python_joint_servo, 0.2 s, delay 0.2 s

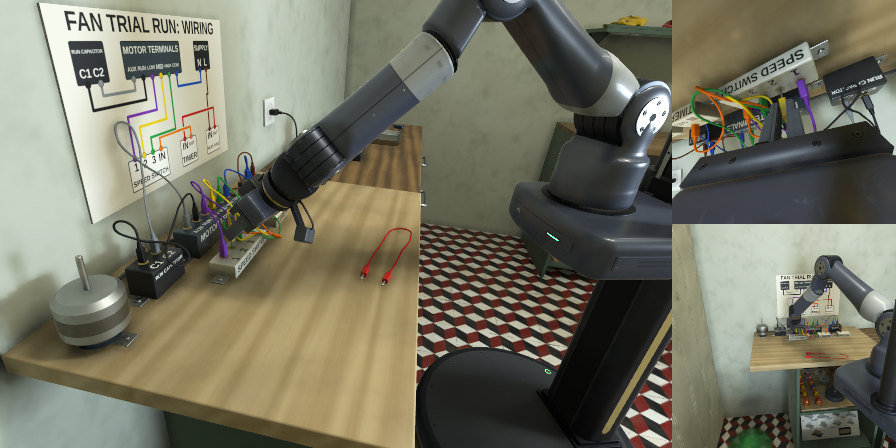R joints -11 67 63 -64 30 93, 745 32 64, 60 -34 -73, 50 87 0, 10. Torso joints 542. Base. Camera 649 649 388, -12 -89 -44, -99 10 6
arm.servo_j([-0.191, 1.171, 1.101, -1.116, 0.520, 1.619])
arm.gripper.move(0.010)
torso.move(0.542)
base.move(0.000, 0.000, 0.000)

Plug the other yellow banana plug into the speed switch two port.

arm.servo_j([-0.192, 1.181, 1.091, -1.106, 0.526, 1.604])
arm.gripper.move(0.000)
